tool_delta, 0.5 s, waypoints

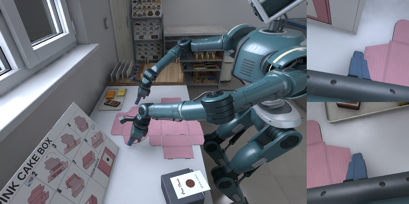R -130 618 961, -45 89 1, 0 -1 100, 0. L -135 615 606, -45 89 1, 2 0 100, 0. Base. Camera 641, -2 54 84, 100 4 0

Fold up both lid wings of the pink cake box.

R494490511500500500500 L495513511500500500500 B500500500
